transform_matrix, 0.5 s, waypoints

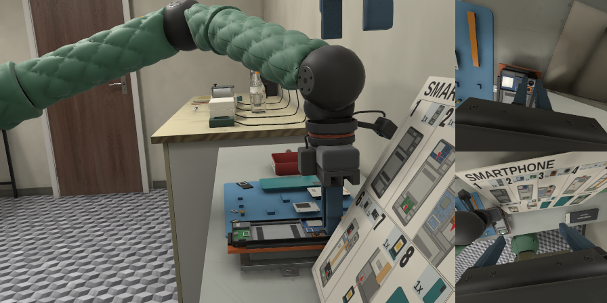R 772 -299 1176, 0 0 -100, 0 -100 0, 110. L 803 -128 910, 0 0 -100, -5 -100 0, 15. Camera 644 -675 1147, 2 98 -22, 100 -4 -6
right matrix: 1.000 0.000 -0.002 0.772 0.000 -1.000 0.000 -0.299 -0.002 0.000 -1.000 1.176; gripper: 0.110
left matrix: 0.999 -0.047 0.000 0.803 -0.047 -0.999 -0.002 -0.128 0.000 0.002 -1.000 0.910; gripper: 0.015

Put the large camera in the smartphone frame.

right matrix: 1.000 0.000 -0.001 0.772 0.000 -1.000 -0.001 -0.298 -0.001 0.001 -1.000 1.176
left matrix: 0.999 -0.048 -0.004 0.803 -0.048 -0.999 -0.005 -0.128 -0.004 0.005 -1.000 0.906; gripper: 0.030
